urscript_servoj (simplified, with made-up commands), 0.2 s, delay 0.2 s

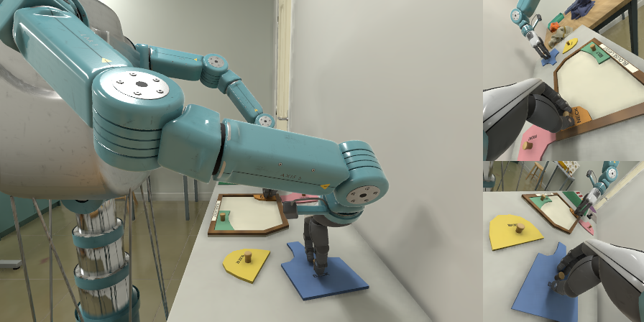R joints 50 41 -52 55 98 -71 -87, 500 -314 23, 0 -1 -100, 14 99 -1, 24, tips 15 27 125, 21 66 126, 4 66 125. L joints 91 14 -137 68 -15 27 99, 488 63 29, -5 1 -100, -14 99 2, 8, tips 15 -33 125, 21 -55 127, 4 -56 125. Torso joints 391. Base. Camera 308 -752 319, 12 97 -22, 99 -13 -1
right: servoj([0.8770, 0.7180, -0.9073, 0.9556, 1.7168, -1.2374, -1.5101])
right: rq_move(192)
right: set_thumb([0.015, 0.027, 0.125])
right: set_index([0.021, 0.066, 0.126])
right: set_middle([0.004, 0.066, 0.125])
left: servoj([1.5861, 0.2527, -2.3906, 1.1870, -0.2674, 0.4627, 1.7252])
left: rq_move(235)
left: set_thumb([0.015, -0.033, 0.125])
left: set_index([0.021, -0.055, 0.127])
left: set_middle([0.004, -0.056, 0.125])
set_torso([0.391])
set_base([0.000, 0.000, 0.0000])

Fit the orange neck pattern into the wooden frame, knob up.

right: rq_move(239)
right: set_thumb([0.015, 0.037, 0.125])
right: set_index([0.021, 0.055, 0.126])
right: set_middle([0.004, 0.057, 0.125])
left: servoj([1.5804, 0.2683, -2.3598, 1.1955, -0.3343, 0.4683, 1.7735])
left: rq_move(222)
left: set_thumb([0.015, -0.031, 0.125])
left: set_index([0.022, -0.058, 0.127])
left: set_middle([0.004, -0.059, 0.125])
set_base([0.000, 0.000, 0.0002])
